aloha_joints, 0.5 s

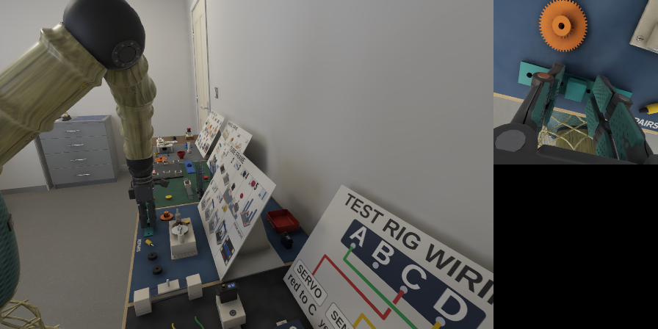R joints 134 17 42 126 -64 -45 97, 550 -18 26, 0 -1 -100, -32 -95 1, 38. Torso joints 510. Camera 356 -850 520, 58 74 -34, 79 -61 1
[2.340, 0.300, 0.732, 2.192, -1.114, -0.794, 1.701, 0.34, 0.510]

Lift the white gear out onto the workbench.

[2.409, 0.392, 0.769, 2.191, -1.036, -0.901, 1.609, 0.22, 0.510]
